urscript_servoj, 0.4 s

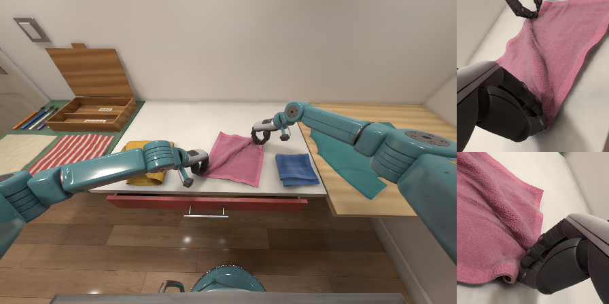R joints 83 27 -88 59 100 -44 -33, 644 -137 129, 0 0 -100, 57 82 0, 3, tips 15 37 124, 21 54 125, 4 55 124. L joints 66 43 -78 114 37 -60 44, 491 103 128, 1 0 -100, -84 54 -1, 1, tips 15 -39 124, 21 -55 125, 4 -55 125. Torso joints 242. Base. Head 0 50. Camera 171 0 624, 64 0 -77, 0 -100 0
servoj([1.4536, 0.4775, -1.5348, 1.0289, 1.7405, -0.7665, -0.5784]) # right
rq_move(248) # right
set_thumb([0.015, 0.037, 0.124]) # right
set_index([0.021, 0.054, 0.125]) # right
set_middle([0.004, 0.055, 0.124]) # right
servoj([1.1523, 0.7440, -1.3667, 1.9933, 0.6503, -1.0415, 0.7602]) # left
rq_move(251) # left
set_thumb([0.015, -0.039, 0.124]) # left
set_index([0.021, -0.055, 0.125]) # left
set_middle([0.004, -0.055, 0.125]) # left
set_torso([0.242])
set_base([0.000, 0.000, 0.0000])
set_head([-0.0010, 0.8731])

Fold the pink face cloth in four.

servoj([1.4463, 0.4037, -1.5113, 0.9104, 1.7617, -0.7862, -0.6366]) # right
rq_move(245) # right
set_index([0.021, 0.056, 0.125]) # right
set_middle([0.004, 0.056, 0.125]) # right
servoj([1.1191, 0.7185, -1.3607, 2.0358, 0.5695, -1.1347, 0.8773]) # left
rq_move(246) # left
set_thumb([0.016, -0.037, 0.124]) # left
set_base([0.000, 0.000, 0.0001])
